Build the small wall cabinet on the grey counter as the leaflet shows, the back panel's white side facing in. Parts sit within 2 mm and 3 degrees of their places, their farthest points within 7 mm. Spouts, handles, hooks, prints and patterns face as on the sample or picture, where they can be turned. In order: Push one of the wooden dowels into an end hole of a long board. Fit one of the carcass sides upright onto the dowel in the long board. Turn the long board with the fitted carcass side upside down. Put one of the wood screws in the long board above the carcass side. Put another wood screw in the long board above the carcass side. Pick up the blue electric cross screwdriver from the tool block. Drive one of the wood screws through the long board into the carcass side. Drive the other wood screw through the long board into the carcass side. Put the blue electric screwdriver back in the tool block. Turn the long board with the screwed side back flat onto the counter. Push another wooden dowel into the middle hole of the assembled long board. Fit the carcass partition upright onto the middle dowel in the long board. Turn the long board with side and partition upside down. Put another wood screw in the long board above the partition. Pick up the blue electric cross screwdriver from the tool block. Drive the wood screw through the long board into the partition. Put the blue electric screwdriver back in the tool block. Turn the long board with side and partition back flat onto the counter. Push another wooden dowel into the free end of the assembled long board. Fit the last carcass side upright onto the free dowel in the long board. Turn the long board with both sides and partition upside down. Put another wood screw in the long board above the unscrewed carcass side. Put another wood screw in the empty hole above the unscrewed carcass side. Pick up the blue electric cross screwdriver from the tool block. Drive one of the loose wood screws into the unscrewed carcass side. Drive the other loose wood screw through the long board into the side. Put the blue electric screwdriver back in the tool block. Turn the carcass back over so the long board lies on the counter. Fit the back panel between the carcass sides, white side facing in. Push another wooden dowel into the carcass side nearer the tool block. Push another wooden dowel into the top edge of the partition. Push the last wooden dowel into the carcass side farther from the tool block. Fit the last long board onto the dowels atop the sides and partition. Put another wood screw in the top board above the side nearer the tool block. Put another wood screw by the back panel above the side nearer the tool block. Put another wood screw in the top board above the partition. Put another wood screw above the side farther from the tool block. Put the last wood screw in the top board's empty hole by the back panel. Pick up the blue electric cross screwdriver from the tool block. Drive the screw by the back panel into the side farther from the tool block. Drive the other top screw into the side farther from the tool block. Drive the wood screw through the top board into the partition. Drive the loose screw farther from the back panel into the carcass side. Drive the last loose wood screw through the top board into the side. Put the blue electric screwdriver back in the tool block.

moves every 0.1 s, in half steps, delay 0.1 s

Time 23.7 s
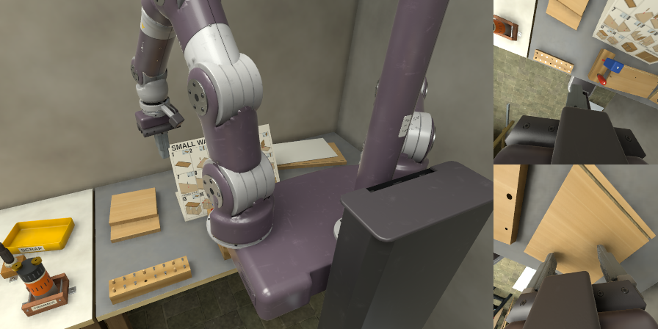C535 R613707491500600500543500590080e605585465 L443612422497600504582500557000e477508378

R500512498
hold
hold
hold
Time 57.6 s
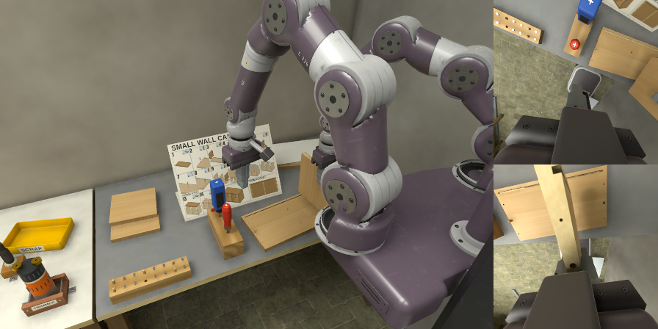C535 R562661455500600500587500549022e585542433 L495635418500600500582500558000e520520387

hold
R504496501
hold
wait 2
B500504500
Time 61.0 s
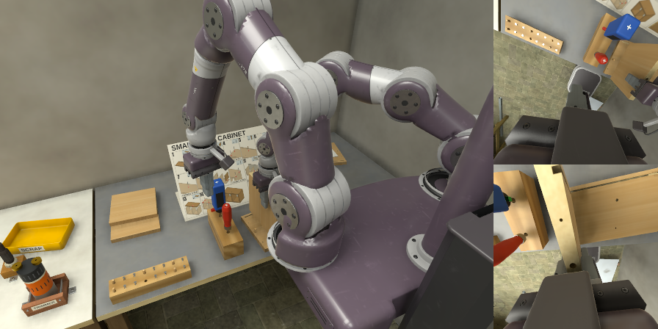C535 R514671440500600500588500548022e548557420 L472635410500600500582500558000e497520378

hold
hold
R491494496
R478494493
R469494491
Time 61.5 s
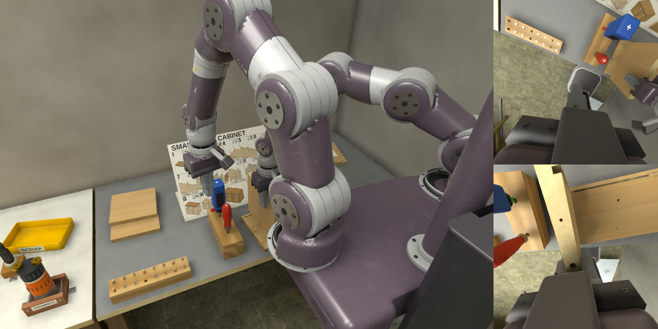C535 R512671440500600500588500548022e548558419 L472635410500600500582500558000e497520378

R467496490
R478504493
R489510497
R500512498
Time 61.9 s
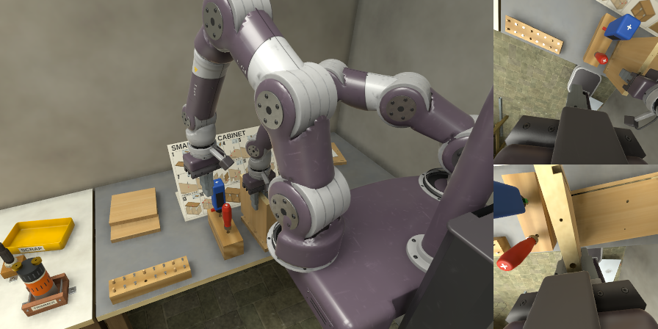C535 R506672439500600500588500548022e545561417 L472635410500600500582500558000e497520378

R502510500
R504508499
R504506499
R502502500502500501500
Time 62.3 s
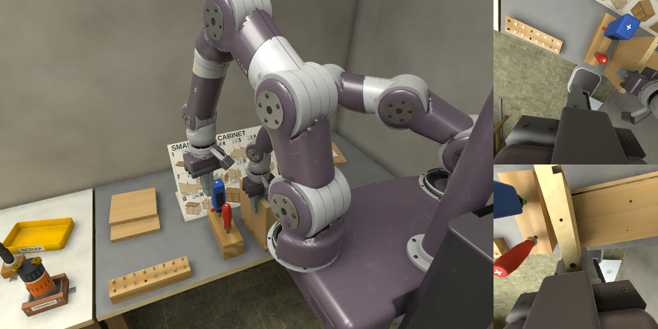C535 R506675438500600500588500548022e544564417 L472635410500600500582500558000e497520378

hold
R502500501
hold
R502502501
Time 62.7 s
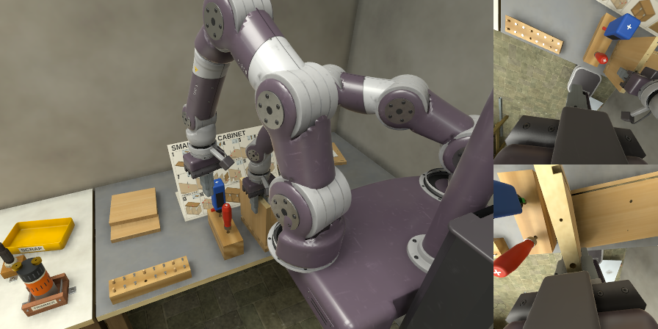C535 R506675438499600500588500548022e544564417 L472635410500600500582500558000e497520378

R502510500
R502518500
R502524500
R502530501
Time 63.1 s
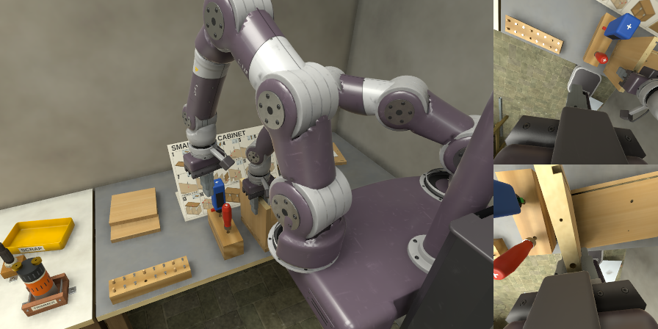C535 R506677438500600501588500548022e544565417 L472635410500600500582500558000e497520378

R502534501
R502536501
hold
R504526501
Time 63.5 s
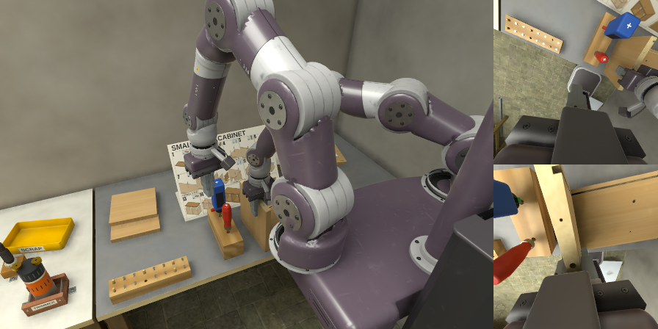C535 R506678438499600501588500548022e544568418 L473635409500600501582500558000e496520379

R504514501
R502502501
R502500500
hold
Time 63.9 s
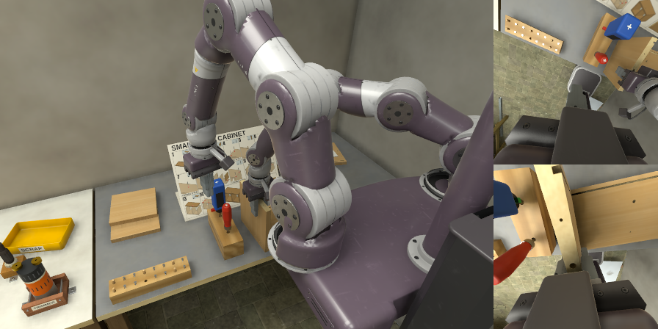C535 R506678438499600501588500548022e544567418 L472635410500600500582500558000e496520379

hold
R504498499
R504500499500500500526
hold
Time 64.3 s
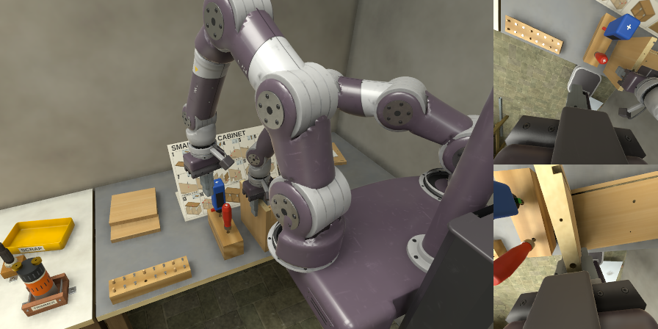C535 R506678439499600501588501548025e544567418 L472635410500600500582500558000e497520378

R502496500
hold
hold
hold
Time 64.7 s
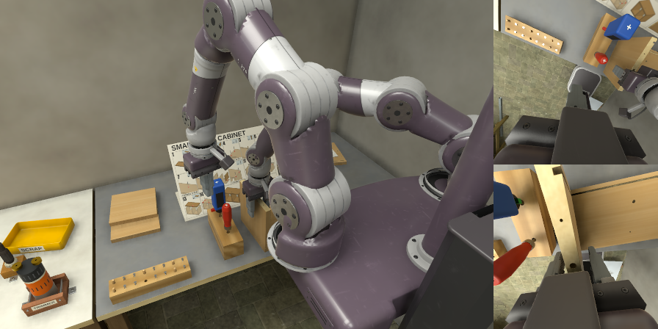C535 R506678439499600501588500548048e544567418 L472635410500600500582500558000e497520378

R501490498500500500532
R502478500
R502462500
R504448501
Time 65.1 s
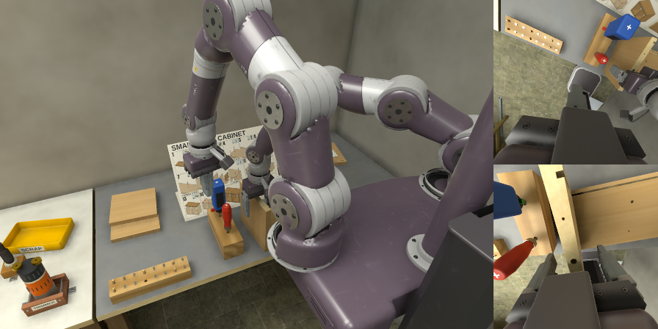C535 R506675439499600501588500548080e544565417 L472635410500600500582500558000e497520378

R510436506
R518432516
R533446531498502500500
R547464548
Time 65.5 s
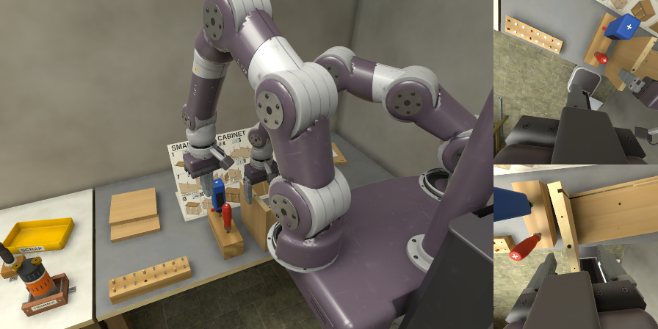C535 R508662441499600501588501548080e548554417 L472635410500600500582499558000e497520378

R563496562500502498500
R573526568
R577552567500502498500
R573570560500504500500
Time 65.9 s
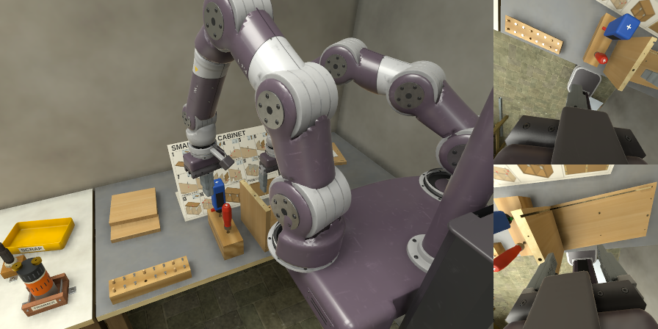C535 R522664455499600500589501546080e555552426 L472635410500600500582500558000e497520378

R568586547
R562594534502502500500
R550592520502502500500
R537582509502502500500
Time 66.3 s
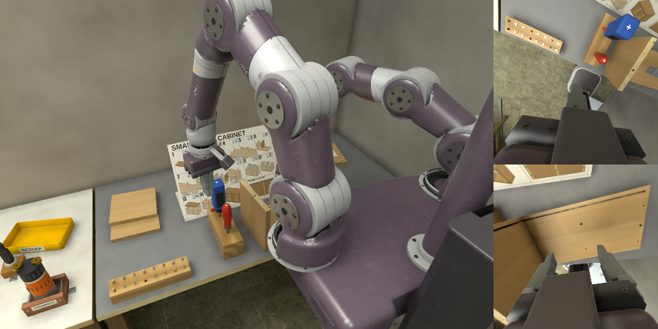C535 R536682465500600499590501544080e560565437 L472635410500600500582500558000e497520378

R525560502
R514536499
R508516498
hold
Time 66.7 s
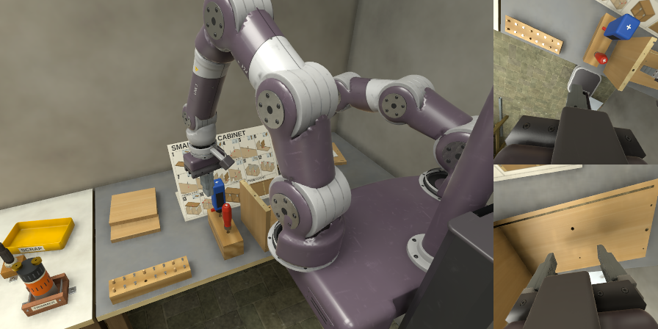C535 R540694466500600499590500544080e562576440 L472635410500600500582500558000e497520378

hold
hold
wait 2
R502516500
R502534500
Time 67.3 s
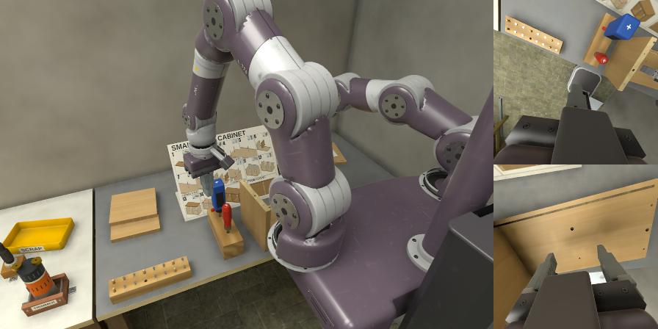C535 R540694465500600500590500544080e562576440 L472635410500600500582500558000e497520378

R502546500
R500550500
R501544498
R501530498
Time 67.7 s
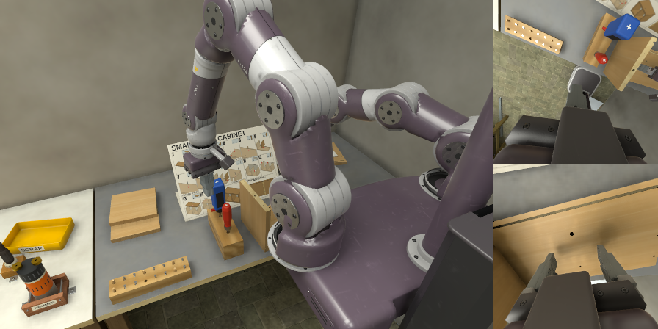C535 R540704466500600499590500544080e561586440 L472635410500600500582500558000e497520378

R501520498
R502512500
R502510500
hold
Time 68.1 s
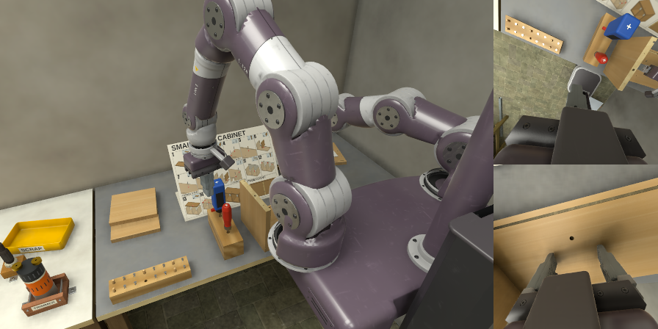C535 R540708466500600500590500544080e562590440 L472635410500600500582500558000e497520378

hold
R511510503500502500500
R521508509
R538508519500504500500
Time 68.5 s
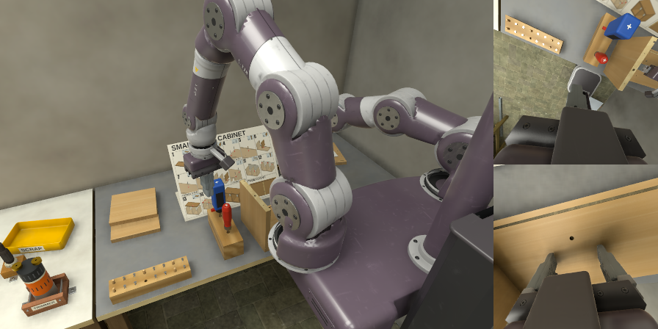C535 R540708466499600501590500543079e562590440 L472635410500600500582499558000e496520379

R550508525500504500500
R553508524500504500500
R553508524500504500500
R553508524500506500500
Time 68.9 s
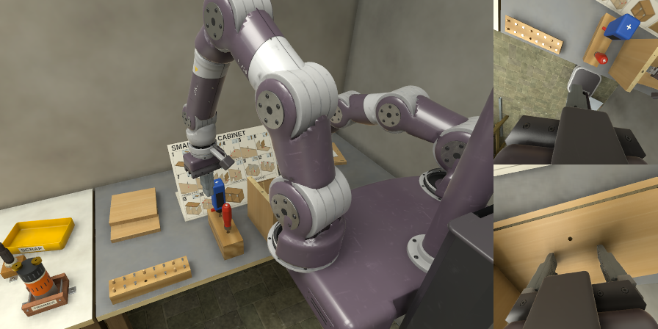C535 R548708471499600501591500541080e567590444 L472635410500600500582500558000e497520379

R556508525498506500500
R554508526
R551508524500504500500
R551508522500506500500
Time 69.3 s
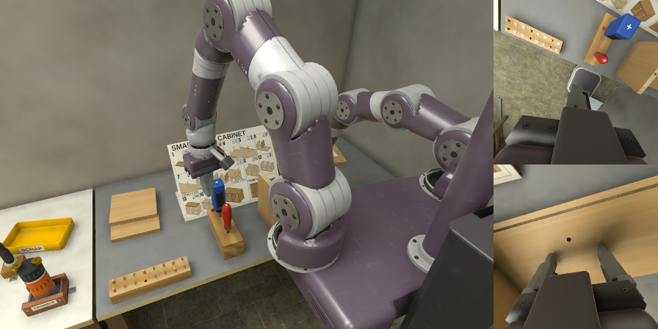C535 R559708477500600500592500538080e575590449 L472635410500600500582499558000e497520379

R547508521
R537506515500504500500
R525500508
R515486502
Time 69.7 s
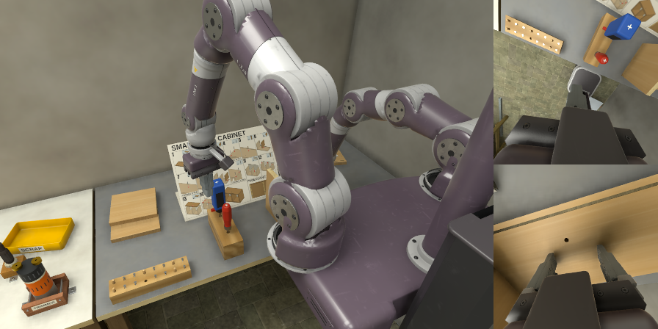C535 R567708482500600501594500535079e581590452 L472635410500600500582499558000e497520378

R506466500
R502446500
R500438498
R501452498
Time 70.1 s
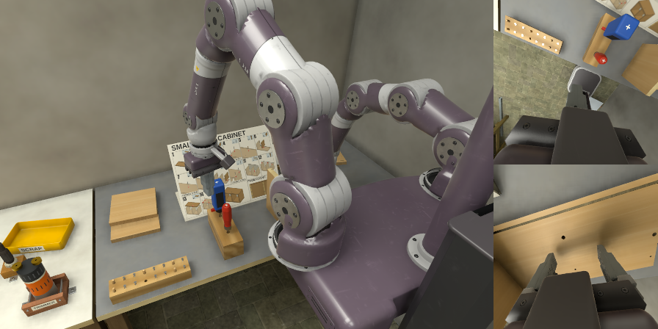C535 R569701483499600501594500535080e582583452 L472635410500600500582500558000e497520378

R500470500
R500486500
hold
hold
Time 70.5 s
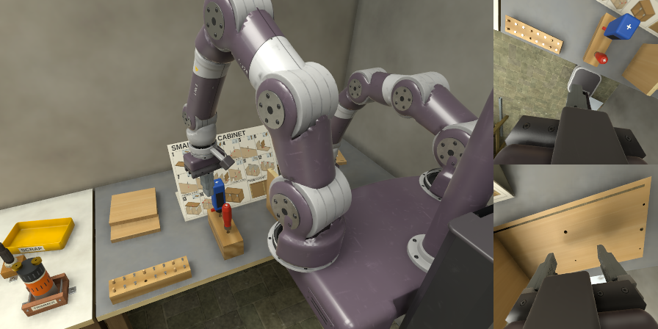C535 R569694483500600501594500535080e582576452 L472635410500600500582500558000e497520378

hold
hold
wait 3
R500500498
hold
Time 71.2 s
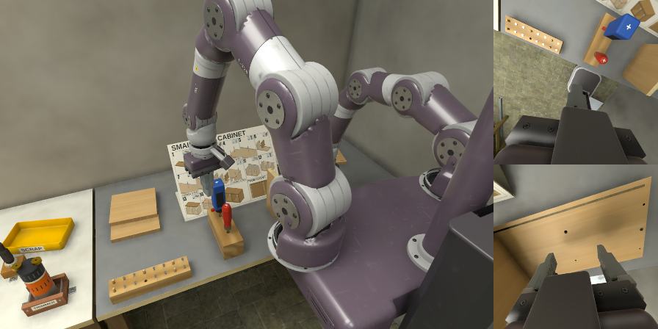C535 R569694483500600500594500535080e582576452 L472635410500600500582500558000e497520378

hold
hold
L502512500503500497500
L504530501509502496500
L507554504514504490500
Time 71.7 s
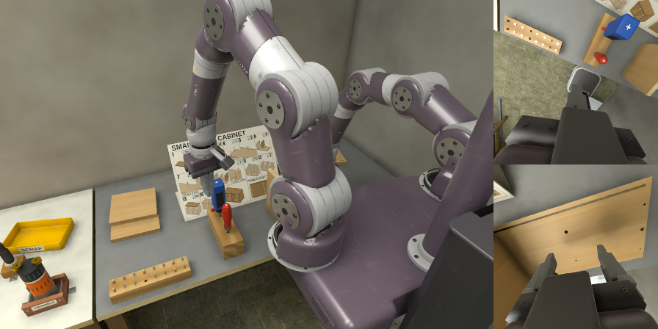C535 R569695483500600500594500535080e582576452 L472636410501600501582498558000e496521379

L508576508521506486500
L507596511527506485500
L507606511531506484500
L508600508529506484500
